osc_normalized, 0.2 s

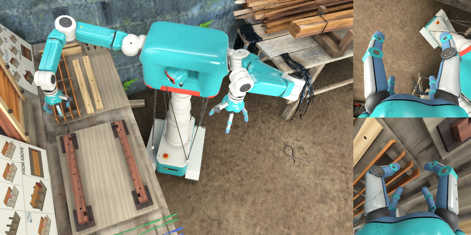R 377 -572 122, 0 0 -100, 62 -78 0, 68, tips 0 -41 123, 41 0 123, 0 41 123, -41 0 123. L 416 235 343, 0 0 -100, 0 -100 0, 126, tips 0 73 123, 73 0 123, 0 -73 123, -73 0 123. Base. Camera 1124 84 1253, -58 -5 -81, -17 98 6

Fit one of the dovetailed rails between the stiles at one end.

[-0.001, -0.005, -0.002, 0.000, 0.000, 0.000, -0.09, 0.000, 0.000, 0.000, 0.000, 0.000, 0.000, 0.000, 0.000, 0.000, 0.000, 0.000, 0.000, -0.001, -0.002, 0.001, 0.000, 0.000, 0.000, -1.00, 0.000, 0.000, 0.000, 0.000, 0.000, 0.000, 0.000, 0.000, 0.000, 0.000, 0.000, 0.000, -0.066, 0.027, -0.146]
